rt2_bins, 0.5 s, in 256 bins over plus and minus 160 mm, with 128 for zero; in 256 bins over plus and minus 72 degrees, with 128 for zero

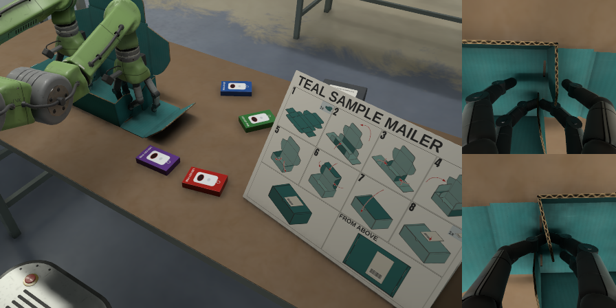R 521 -108 811, 0 0 -100, 2 100 0, 0, tips 19 7 139, 18 20 144, -18 44 147, -18 -44 147. L 526 110 817, 0 0 -100, 2 100 0, 72, tips 18 44 147, 18 -44 147, -18 -7 143, -18 7 142. Base. Camera -156 -833 1494, 63 39 -67, 53 -85 0

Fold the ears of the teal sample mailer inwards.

0 128 128 128 128 128 128 255 128 128 128 128 128 128 128 128 128 128 128 128 128 128 128 128 128 128 203 128 103 126 128 144 127 128 128 128 128 128 128 128 128 128
